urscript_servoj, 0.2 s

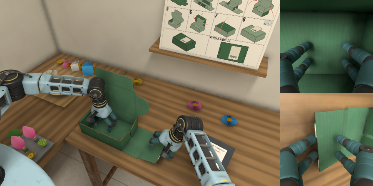R joints 58 57 -64 99 -85 75 127, 480 -188 786, 1 45 -89, 3 89 46, 34, tips 19 -25 131, 19 25 131, -19 25 131, -19 -25 131. L joints 88 28 -99 89 -92 80 150, 495 91 777, 1 0 -100, 2 100 0, 57, tips 19 37 131, 19 -37 131, -19 -38 131, -19 38 131. Torso joints 574. Base. Camera 24 -354 1509, 66 36 -66, 45 -89 -3
servoj([1.0134, 0.9954, -1.1096, 1.7266, -1.4882, 1.3035, 2.2122]) # right
rq_move(177) # right
set_thumb([0.019, -0.025, 0.131]) # right
set_index([0.019, 0.025, 0.131]) # right
set_middle([-0.019, 0.025, 0.131]) # right
set_ring([-0.019, -0.025, 0.131]) # right
servoj([1.5403, 0.4877, -1.7300, 1.5482, -1.5977, 1.3953, 2.6196]) # left
rq_move(124) # left
set_thumb([0.019, 0.037, 0.131]) # left
set_index([0.019, -0.037, 0.131]) # left
set_middle([-0.019, -0.038, 0.131]) # left
set_ring([-0.019, 0.038, 0.131]) # left
set_torso([0.574])
set_base([0.000, 0.000, 0.0000])

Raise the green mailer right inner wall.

servoj([1.0199, 0.9878, -1.0955, 1.7194, -1.4606, 1.3081, 2.2102]) # right
rq_move(176) # right
set_thumb([0.018, -0.025, 0.131]) # right
set_index([0.019, 0.026, 0.131]) # right
set_middle([-0.019, 0.026, 0.131]) # right
servoj([1.5208, 0.4779, -1.7408, 1.5291, -1.6070, 1.3771, 2.6156]) # left
rq_move(104) # left
set_thumb([0.019, 0.039, 0.131]) # left
set_index([0.019, -0.042, 0.131]) # left
set_middle([-0.019, -0.043, 0.132]) # left
set_ring([-0.019, 0.037, 0.132]) # left
set_torso([0.573])
set_base([0.000, 0.000, 0.0002])
